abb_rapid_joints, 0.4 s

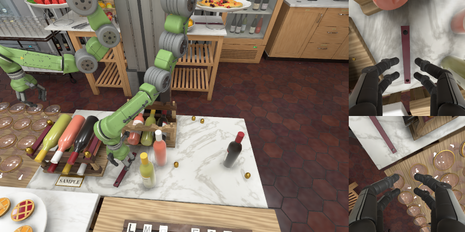R joints 60 -22 61 77 114 155 79, 265 -510 207, 0 0 -100, 91 -42 0, 31, tips 18 -23 146, 18 24 146, -18 23 147, -18 -23 146. L joints -28 14 24 53 144 111 63, 501 -30 66, 0 1 -100, 33 94 0, 32, tips 18 24 147, 18 -24 146, -18 -24 147, -18 24 147. Torso joints 838. Base. Camera 886 233 809, -69 -5 -73, -7 100 0
T_ROB_R: MoveAbsJ [59.7,-22.3,61.1,76.8,113.8,155.3,78.8], vmax, fine, tool0;
T_ROB_R: g_MoveTo 30.9;
T_ROB_R: Set_thumb [18.3,-23.2,146.3];
T_ROB_R: Set_index [18.4,23.6,146.5];
T_ROB_R: Set_middle [-18.4,23.0,146.7];
T_ROB_R: Set_ring [-18.4,-23.4,146.2];
T_ROB_L: MoveAbsJ [-28.4,13.9,23.6,53.5,143.7,111.2,63.1], vmax, fine, tool0;
T_ROB_L: g_MoveTo 32.3;
T_ROB_L: Set_thumb [18.4,23.9,146.8];
T_ROB_L: Set_index [18.4,-24.4,146.4];
T_ROB_L: Set_middle [-18.4,-24.2,146.7];
T_ROB_L: Set_ring [-18.4,24.1,146.8];
Set_torso [837.7];
Set_base [0.0,0.0,0.0];

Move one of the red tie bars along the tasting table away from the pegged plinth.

T_ROB_R: g_MoveTo 30.6;
T_ROB_R: Set_thumb [18.3,-23.5,145.8];
T_ROB_R: Set_index [18.4,23.8,146.4];
T_ROB_R: Set_middle [-18.4,23.2,146.8];
T_ROB_R: Set_ring [-18.4,-22.8,146.2];
T_ROB_L: MoveAbsJ [-28.4,15.2,20.6,52.4,145.8,106.6,69.0], vmax, fine, tool0;
T_ROB_L: g_MoveTo 32.2;
T_ROB_L: Set_thumb [18.4,24.1,146.8];
T_ROB_L: Set_index [18.4,-23.9,146.6];
T_ROB_L: Set_middle [-18.4,-24.1,146.9];
Set_base [0.0,-0.1,0.0];
